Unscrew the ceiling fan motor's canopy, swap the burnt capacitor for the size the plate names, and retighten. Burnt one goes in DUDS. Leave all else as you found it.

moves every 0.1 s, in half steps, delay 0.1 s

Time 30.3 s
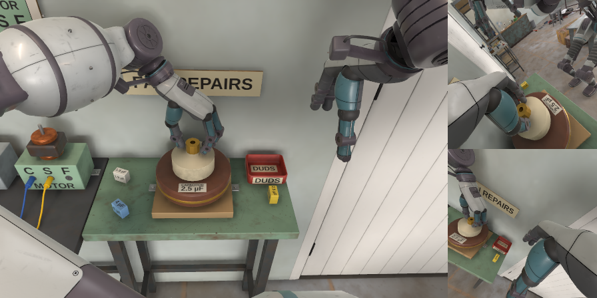C541 R549579360500600500496500600119t521486652i530630654m506630655e663530358 L486618391500600500401500513037t521471654i533414654m509413654e409552302

Lt500494500i500508500
L499500499500496500500t500495500i500504500m500505500
Lt500501499i500504500m500505500
L500500500500496500500t501493498i500502499m500502499
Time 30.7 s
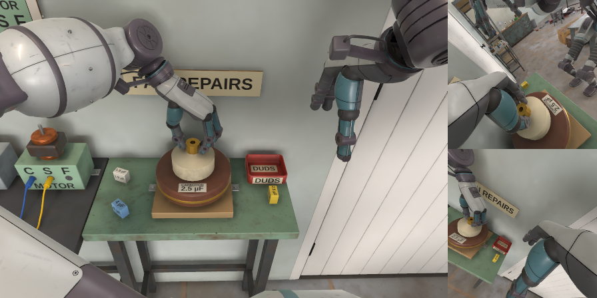C541 R549579360500600500496500600119t521486652i530630654m506630655e663530358 L486618391500600500401500512028t521467654i533418655m509418654e408552301

L500500500500492500500t502482495i499508498m499506497
L500500500500480500500t503471491i499512496m499510495
L500498500500464500500t504470490i498514496m499510496
L501498499500442500500i498515496e478516452
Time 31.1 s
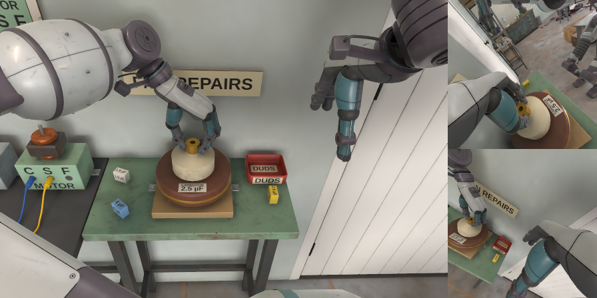C541 R549579360500600500496500600119t521486652i530630654m506630655e663530358 L486618391500600500400500503023t520464653i534419654m509422653e407553299

L501498499501424501500
L501498499503422500500t505474492i498513496m500508497
L503498500503426500500t506472490i498515495m500510496
L503498500501430499500t506472491
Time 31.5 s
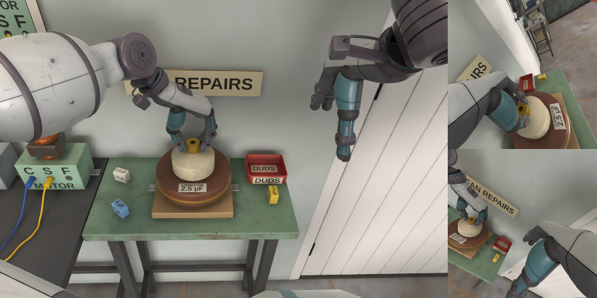C541 R549579360500600500496500600119t521486652i530630654m506630655e663530358 L486618391500600499414499449022t519463653i534420654m509422653e402555285

L503498500503432500500t506473491i498513496m499509497
L504498501503434500500m499508497
L504498501503434500500e503486492
L503498503501432501500t506474492i498512496m500507497
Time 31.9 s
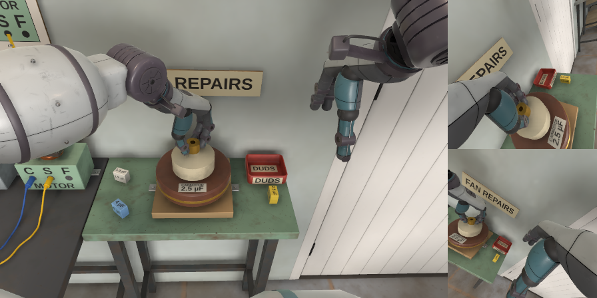C541 R549579359500600500496500600119t521486652i530630654m506630655e663530358 L486618391500600499450500413022t519464653i534420654m508423653e401553280

L503498503501432501500e511474514
L503498503501430501500t507475492e510486527
L503496503501426501500e518478544
L504496504501422501500
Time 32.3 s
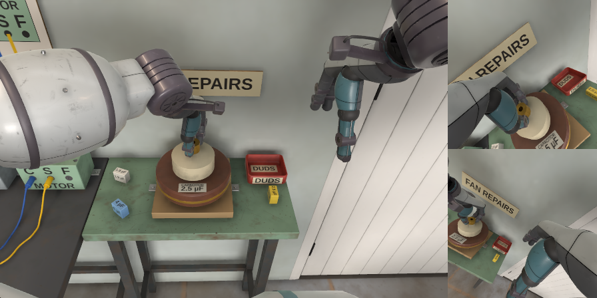C541 R549579360500600500497500600119t521486652i530630654m506630655e663530358 L486618390501600499500499400022t519464653i534420654m509423653e404549285

L504496504501418501500
L504496504500410503500
L504494507500402503500e580414598
L504492507501398504500e589424603
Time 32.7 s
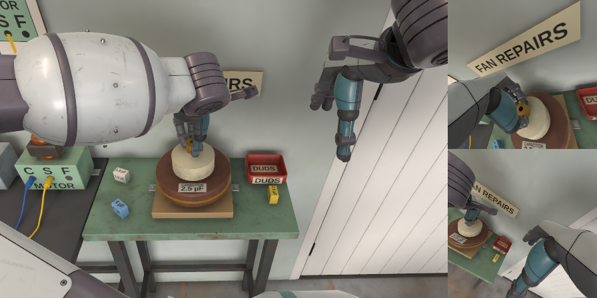C541 R549579359501600500497500600119t521486652i530630654m506630655e663530358 L486618390502600500553499415022t519464653i534420654m509423653e412537296

L503490506500396503500
L501490507500394503500t509475492
L501488507499394504500
L501488507499426504500t505475492i498510497
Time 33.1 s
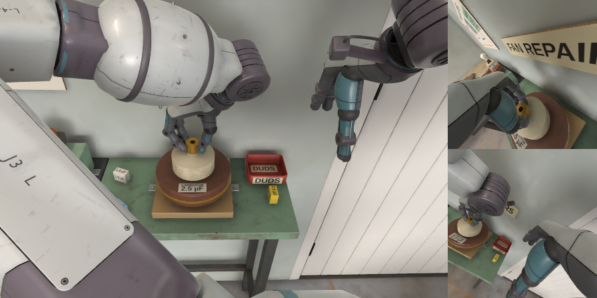C541 R549579360501600500497500600119t521486652i530630654m506630655e663530358 L486618390502600501597498477022t519464653i534420654m509422653e429525315

L501488507500468503500
hold
hold
L500492506499504501500t506478494
